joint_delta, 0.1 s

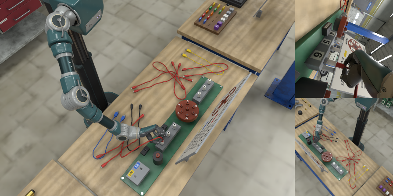R joints 56 42 -117 57 -100 -48 115, 656 -256 920, 95 -12 -29, 17 97 15, 0, tips 15 38 104, 19 54 109, 7 45 63, -10 43 56, -22 42 51. Torso joints 890. Base. Camera 888 -722 2181, -30 44 -85, 87 49 -5

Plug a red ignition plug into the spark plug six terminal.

R495494495486496500511500t504515492i505482487r500500500l501499501 B500500500
